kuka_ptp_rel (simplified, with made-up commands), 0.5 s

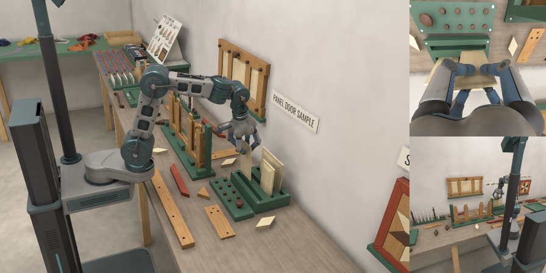R joints 38 -18 9 98 -20 60 -47, 598 -177 197, 24 10 -97, 67 70 24, 20, tips 0 -20 155, 20 0 156, 0 19 156, -20 0 156. Torso joints 594. Base. Camera 23 -1193 888, 32 81 -49, 93 -36 2

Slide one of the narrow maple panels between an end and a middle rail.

PTP_REL {A1 -11.27, A2 -1.80, A3 3.29, A4 -22.03, A5 1.81, A6 26.57, A7 -5.66}
GRIP(5.3)
